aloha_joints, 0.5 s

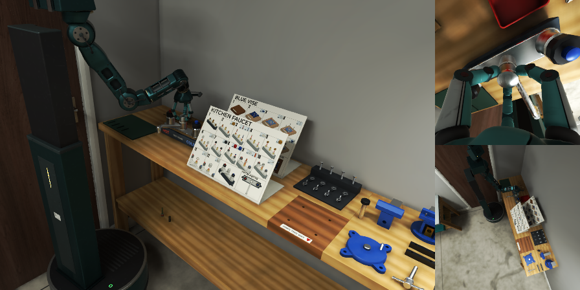R joints 38 23 95 35 -96 129, 468 -226 130, -1 0 -100, -91 -41 0, 34, tips 0 -25 151, 22 13 151, -21 12 151. Torso joints 832. Base. Camera -792 -1238 791, 76 47 -45, 55 -83 5
[0.666, 0.404, 1.666, 0.609, -1.679, 2.252, 0.23, 0.000, -0.025, 0.151, 0.022, 0.013, 0.151, -0.021, 0.012, 0.151, 0.832, 0.000, 0.000, 0.000]

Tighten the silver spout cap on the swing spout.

[0.566, 0.316, 1.810, 0.173, -1.442, 2.910, 0.13, 0.000, -0.017, 0.148, 0.009, 0.005, 0.145, -0.008, 0.005, 0.145, 0.832, 0.000, 0.000, -0.001]
